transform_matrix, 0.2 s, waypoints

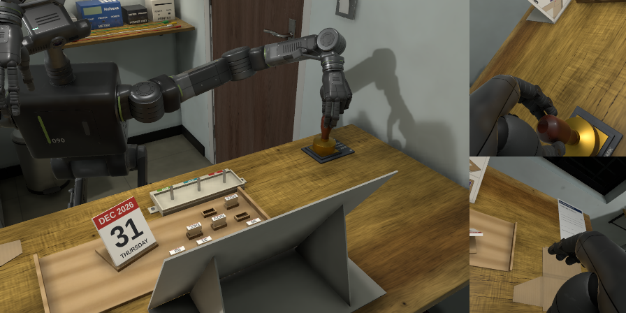R 436 20 1143, 0 0 -100, 100 0 0, 96, tips 15 -12 123, 21 106 124, 4 106 125, -13 107 122, -28 104 102. L 198 746 932, 0 0 -100, -100 7 0, 30, tips 16 -24 124, 24 -70 125, 7 -70 126, -10 -43 56, -22 -42 51. Base. Camera 1247 350 1475, -85 10 -52, 12 99 0
right matrix: 0.000 1.000 -0.003 0.436 1.000 0.000 -0.002 0.020 -0.002 -0.003 -1.000 1.143; gripper: 0.096; thumb: 0.015 -0.012 0.123; index: 0.021 0.106 0.124; middle: 0.004 0.106 0.125; ring: -0.013 0.107 0.122; little: -0.028 0.104 0.102
left matrix: -0.065 -0.998 0.002 0.198 -0.998 0.065 0.001 0.746 -0.001 -0.002 -1.000 0.932; gripper: 0.030; thumb: 0.016 -0.024 0.124; index: 0.024 -0.070 0.125; middle: 0.007 -0.070 0.126; ring: -0.010 -0.043 0.056; little: -0.022 -0.042 0.051
base: 0.000 0.000 0.000

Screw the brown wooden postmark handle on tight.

right matrix: 0.000 1.000 -0.003 0.436 1.000 0.000 -0.002 0.020 -0.002 -0.003 -1.000 1.144
left matrix: 0.285 -0.958 0.000 0.198 -0.958 -0.285 0.000 0.746 0.000 0.000 -1.000 0.933; gripper: 0.035; thumb: 0.016 -0.021 0.124; index: 0.024 -0.073 0.125; middle: 0.007 -0.073 0.126; ring: -0.011 -0.042 0.057; little: -0.021 -0.041 0.051
